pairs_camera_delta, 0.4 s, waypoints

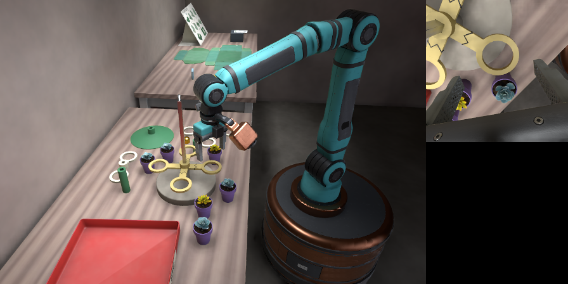R -6 31 1010, 1 83 56, 75 -37 54, 91. Base. Camera 747, -1 -83 -56

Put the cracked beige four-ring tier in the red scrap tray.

position x=+2 y=+52 z=+37 rotation rx=-0.2 ry=+0.0 rz=-0.2 | base forward=+0 left=+0 turn_left=+0.0
